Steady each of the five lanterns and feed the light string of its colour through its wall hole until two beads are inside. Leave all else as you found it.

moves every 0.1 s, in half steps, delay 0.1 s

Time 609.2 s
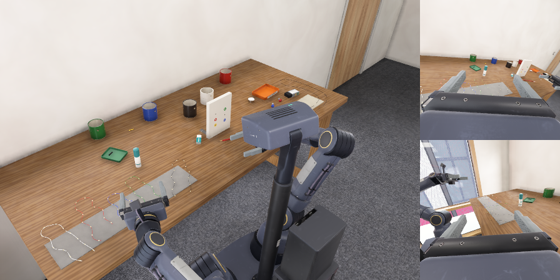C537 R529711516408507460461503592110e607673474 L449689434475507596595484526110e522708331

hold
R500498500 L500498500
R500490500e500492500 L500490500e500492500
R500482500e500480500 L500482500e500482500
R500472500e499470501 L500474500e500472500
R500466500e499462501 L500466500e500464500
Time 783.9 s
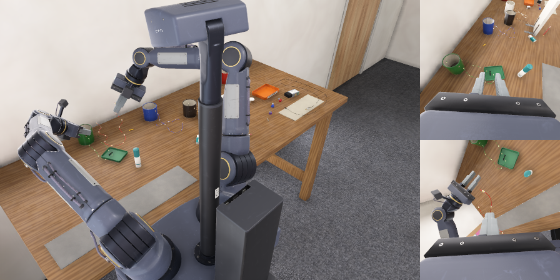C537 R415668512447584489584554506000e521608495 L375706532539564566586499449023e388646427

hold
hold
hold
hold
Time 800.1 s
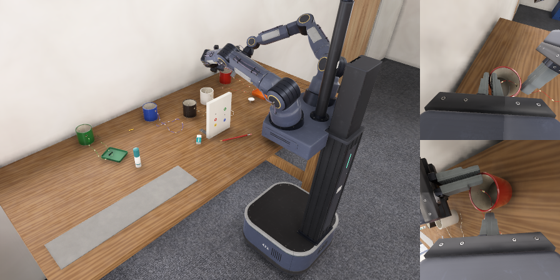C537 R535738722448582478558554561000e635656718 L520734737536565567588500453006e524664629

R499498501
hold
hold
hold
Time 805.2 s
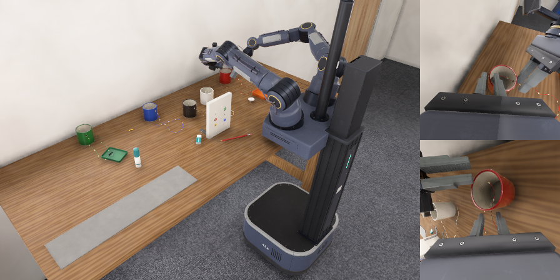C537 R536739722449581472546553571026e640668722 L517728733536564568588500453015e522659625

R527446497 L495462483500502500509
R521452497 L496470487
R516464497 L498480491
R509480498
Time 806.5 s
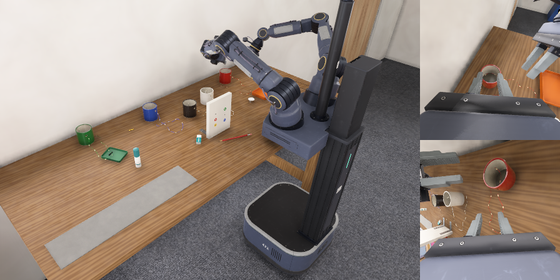C537 R550722716448581473546553571043e655653719 L521714721536564567588500452040e521641614

R575450446e576464474 L552450420
R564458455e565482479 L543458434
R547470468e546486482 L532470452
R531480477e528486486 L520480468
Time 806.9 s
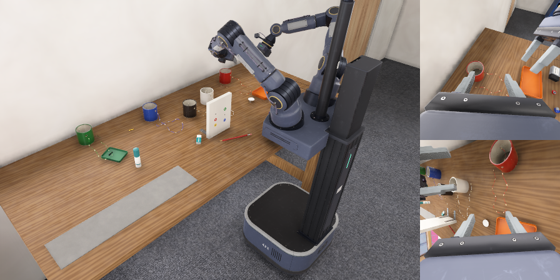C537 R565713705448581473546553571070e671644713 L531704705536564568588500453070e523627599

R515490487 L509490483
hold
L503498497
hold
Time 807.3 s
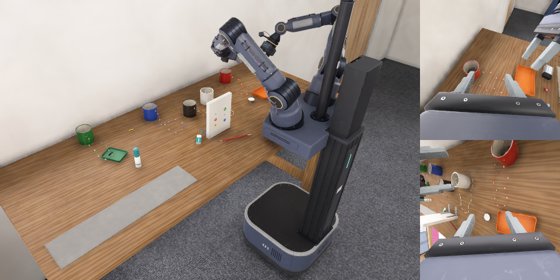C537 R569710703448581473546553571070e675642711 L534701701536564568588500453070e525624595

R500498497
hold
hold
hold
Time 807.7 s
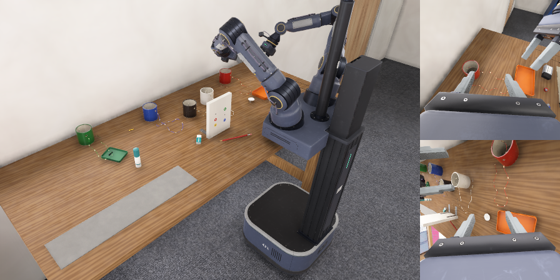C537 R569710703448581473546553571070e675642711 L534701701536564567588500452070e525623595

hold
hold
hold
hold
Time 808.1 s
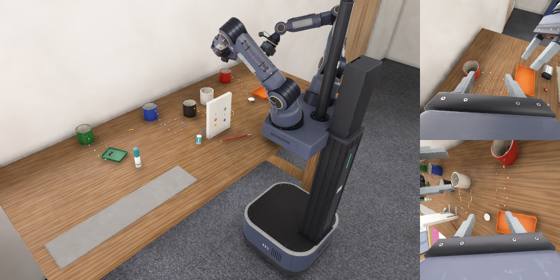C537 R569710703448581473546553571070e675642711 L534701702536564567588500452070e525623595

done
